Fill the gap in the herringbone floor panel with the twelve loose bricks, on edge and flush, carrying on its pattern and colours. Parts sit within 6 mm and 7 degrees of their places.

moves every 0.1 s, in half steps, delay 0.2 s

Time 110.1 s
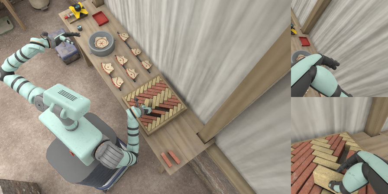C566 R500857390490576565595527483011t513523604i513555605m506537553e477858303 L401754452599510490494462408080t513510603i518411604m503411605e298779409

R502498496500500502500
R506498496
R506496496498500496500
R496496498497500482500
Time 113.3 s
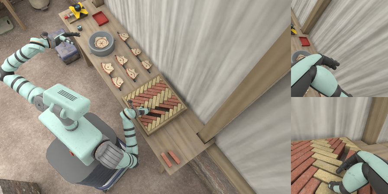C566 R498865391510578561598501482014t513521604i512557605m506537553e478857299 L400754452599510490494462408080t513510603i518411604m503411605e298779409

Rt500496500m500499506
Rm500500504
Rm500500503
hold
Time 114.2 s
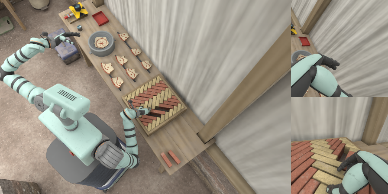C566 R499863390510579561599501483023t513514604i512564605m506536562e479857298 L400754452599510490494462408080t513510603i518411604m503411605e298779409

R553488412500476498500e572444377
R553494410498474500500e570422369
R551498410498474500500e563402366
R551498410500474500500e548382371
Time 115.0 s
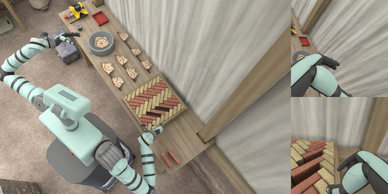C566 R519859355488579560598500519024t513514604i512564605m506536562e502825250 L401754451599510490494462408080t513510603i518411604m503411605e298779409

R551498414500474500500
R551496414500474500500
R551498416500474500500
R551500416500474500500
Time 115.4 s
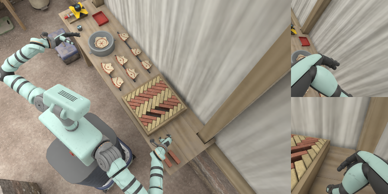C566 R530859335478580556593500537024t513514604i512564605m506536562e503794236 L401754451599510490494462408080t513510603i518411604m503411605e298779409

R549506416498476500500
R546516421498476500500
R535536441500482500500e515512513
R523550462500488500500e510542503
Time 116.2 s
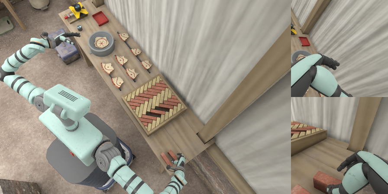C566 R546868307463581546577500563024t513514604i512564605m506536562e508780241 L401754451599510490494462408080t513510603i518411604m503411605e298779409

hold
hold
hold
hold
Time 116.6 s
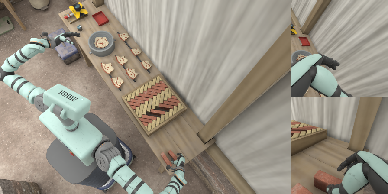C566 R546868307463581546577500563024t513514604i512564605m506536562e508780241 L401754451599510490494462408080t513510603i518411604m503411605e298779409

hold
R500508502t500503500i500497500
R500520504t500505500i500495500
R500522504t500505500i500495500
R498516500t500504500i500495500
R498508498498500500500t500504500i500495500
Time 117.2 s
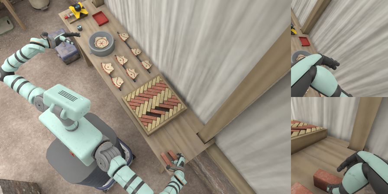C566 R546871307463581546577500563020t513516604i512562605m506536562e508783241 L401754451599510490494462408080t513510603i518411604m503411605e298779409

Rt500504500i500495500
Rt500504500i500495500
Rt500504500i500499500
Rt500502499i501496499
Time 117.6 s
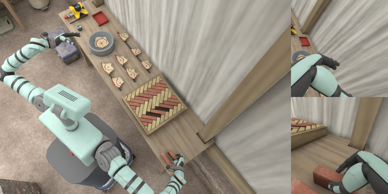C566 R546873307463581545577500563012t513521605i512556606m506536562e509785241 L401754451599510490494462408080t513510603i518411604m503411605e298779409

Rt501506498i502492497m500500498
Rt501507498i502490497m500500497
Rt501508498
Ri501493498m500500497
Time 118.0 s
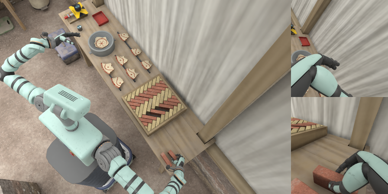C566 R546873307463581545577500563011t513522604i513555605m506536561e509785241 L401754451599510490494462408080t513510603i518411604m503411605e298779409

R500492500m500500497
R500468500
R498440500m500500497
R496422506500496500500e497428508
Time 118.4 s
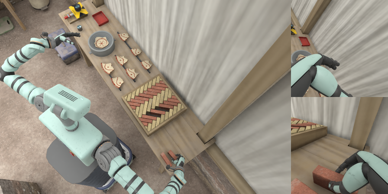C566 R546871307463581545577500563011t513522604i513554605m506537557e509782241 L401754451599510490494462408080t513510603i518411604m503411605e298779409

R491412517500492500500e492434505
R479428542502486500500m500500498e495456508
R464452571502478500500e511482519
R466472576500478500500e520496526
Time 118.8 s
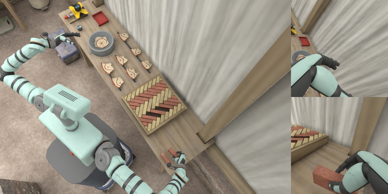C566 R545856310461581543575500566011t513522604i513555605m506537555e508771242 L401754451599510490494462408080t513510603i518411604m503411605e298779409

R473488562500482500500m500501499e524496530
R476496550502486500500e526498532
R478496544502488500500e520508522
R474494554500486500500e517530509
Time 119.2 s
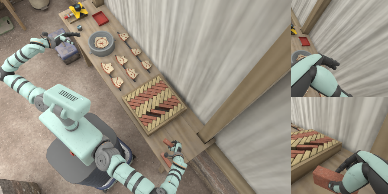C566 R538852325455581537564500577011t513522604i513555605m506537553e511768247 L401754451599510490494462408080t513510603i518411604m503411605e298779409

R466494570500480500500
R463494583500478500500
R459494593500476500500
R456494597500474498500
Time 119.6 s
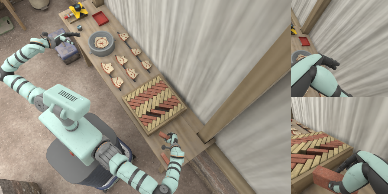C566 R530852340449581530552500585012t513522604i513555605m506538553e518776252 L401754451599510490494462408080t513510603i518411604m503411605e297779409

R456494597500474498500
R456492597502474500500
R456492597502474500500t502508498i500493498
R457498591500476498500
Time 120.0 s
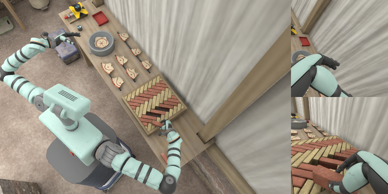C566 R522853359445581521536501593012t513522604i513555605m506538553e524785262 L401754452599510490494462408080t513510603i518411604m503411605e297779409

R462508575500480498500
R474512554502488498500
R486506525502494500500
hold
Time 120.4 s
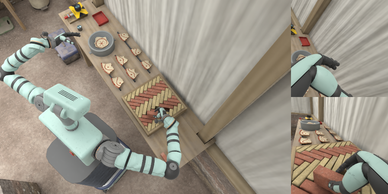C566 R513854377442581511520501598012t513522604i513555605m506538553e530794279 L401754452599510490494462408080t513510603i518411604m503411605e297779409

hold
hold
hold
R500496500
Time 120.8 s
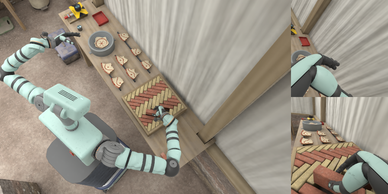C566 R512855379442581511519500598011t513522604i513555605m506538553e530796282 L401754451599510490494462408080t513510603i518411604m503411605e297779409

R500496498
hold
hold
R500498498500500498500
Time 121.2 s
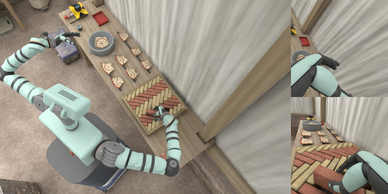C566 R513855379442581511519500598011t513522604i513555605m506538553e530796282 L401754452599510490494462408080t513510603i518411604m503411605e297779409

R502504498498498496500
R500510498
R500516498500498498500
R500518498
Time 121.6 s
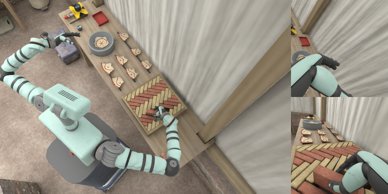C566 R513856379443582510518500598011t514522604i513555605m506538553e530796283 L401754451599510490494462408080t513510603i518411604m503411605e297779409

R500518498
R500518498
R498516498
R498514498
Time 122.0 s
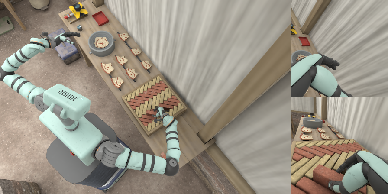C566 R513861379444582510517500599011t514522604i513555605m506538553e530799284 L401754452599510490494462408080t513510603i518411604m503411605e297779409

R500512498
hold
hold
hold
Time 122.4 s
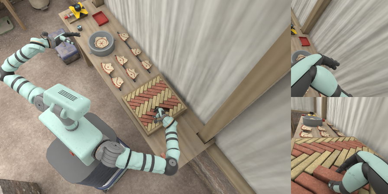C566 R513865379444582510517500599011t514522604i513555605m506538553e529802284 L401754452599510490494462408080t513510603i518411604m503411605e297779409

hold
hold
R498496498
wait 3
Rt500504499i501496499
Rt501500500i500499500
Rt500499500i500501500
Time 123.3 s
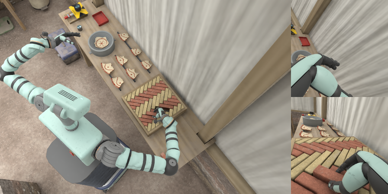C566 R513865379444582510517500599012t514522604i513555605m506538553e529802284 L401754452599510490494462408080t513510603i518411604m503411605e297779409

Rt500498500i500502500
Rt500498500i500502500
Rt500493500i500508500m500499503
Rm500499506
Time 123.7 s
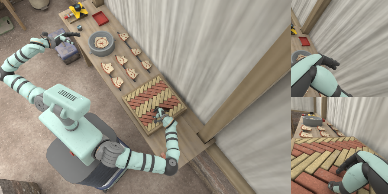C566 R513864379444582510517500598014t513521604i513556605m506538553e529802284 L401754452599510490494462408080t513510603i518411604m503411605e297779409

Ri500506500m500498506
Rt499498500m499500505
Rm499500504
R501488490500504500500
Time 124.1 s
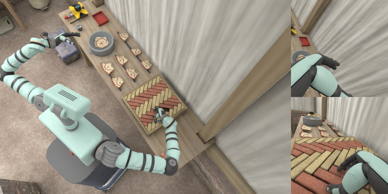C566 R513864379444582510517500598023t513515604i512564605m506536559e529802284 L401754452599510490494462408080t513510603i518411604m503411605e297779409

R506472472500508500500
R512466445500516500500
R519474415502524500500
R524486398502528502500
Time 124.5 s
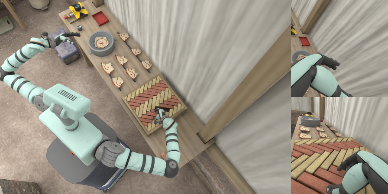C566 R515860373445582514524500597024t512514604i513564605m505536562e529796277 L401754452599510490494462408080t513510603i518411604m503411605e297779409

R526494394500530502500
R524498398500530500500
R524500404500528500500
R521500411500526500500
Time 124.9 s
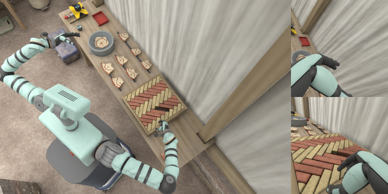C566 R520858354448582525543500590024t512514604i513564605m505536562e524787262 L401754451599510490494462408080t513510603i518411604m503411605e297779409

R518498421500522502500
R516498427500520502500
R516500425500522500500
R519500413500526500500
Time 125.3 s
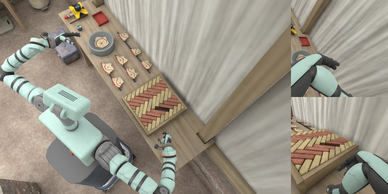C566 R524858336453582534559500581024t512514604i513564605m505536562e515778249 L401754451599510490494462408080t513510603i518411604m503411605e297779409

R524500402500528500500
R526506394500530500500
R524518400500530500500
R518540425500524500500
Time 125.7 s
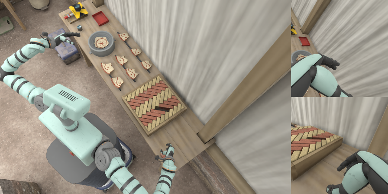C566 R530859314462582543575500566024t512514604i513564605m505536562e499777233 L401754451599510490494462408080t513510603i518411604m503411605e297779409

R510552455500516502500
R504534480500508500500
hold
hold
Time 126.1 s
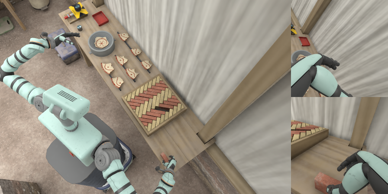C566 R533868303468581548583500556024t512514604i513564605m505536562e492785227 L401754451599510490494462408080t513510603i518411604m503411605e297779409

hold
R500498500
hold
R500506500t500505500i500496500
R500516502500498502500
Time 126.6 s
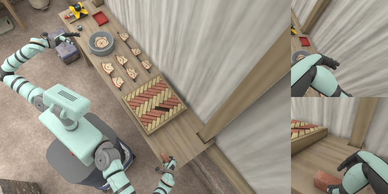C566 R533868303468582548583499555024t512514604i513564605m505536562e492785227 L400754451599510490494462408080t513510603i518411604m503411605e297779409

R500522502i500495500
R500520502t500504500i500496500
R500512500i500496500
R500504500t500503500i500496500
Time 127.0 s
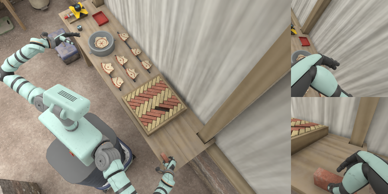C566 R533871303467581548583500556018t513518604i513561605m505536562e493788228 L401754451599510490494462408080t513510603i518411604m503411605e297779409

Rt500503500i500496500
Rt500503500i500496500
Rt500504500i500501500
Rt500501500i500498500
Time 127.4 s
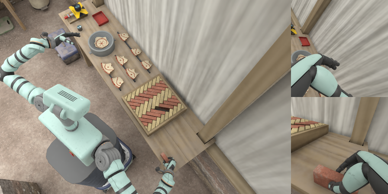C566 R533874303467581548583500556012t513522604i513557605m505536562e493790228 L401754451599510490494462408080t513510603i518411604m503411605e297779409

Rt501505499i501493499m500501499
Rt501506498i501490497m500500497
Rt501507498i501492498
Rt501509498i501491498m500500497
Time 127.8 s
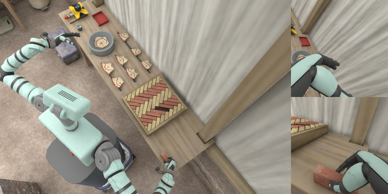C566 R533874303467582548583500556011t513522604i513555605m505536560e493790228 L401754451599510490494462408080t513510603i518411604m503411605e297779409

R500480500i501492498m500500497
R500452500
R498428504500498500500m500500497
R497410512500494500500e492436497
R497418538500486500500e509452511
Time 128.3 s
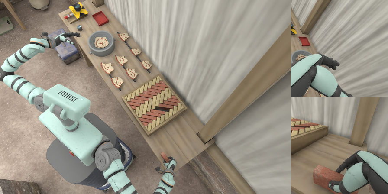C566 R533869303467582548583500556011t513523604i513555605m505536557e493785228 L401754451599510490494462408080t513510603i518411604m503411605e297779409

R497444570500478500500m500500498e538470531
R497470594502474500500e564486553
R496488604502474500500e573496564
R497494592500478500500m500501499e565496563
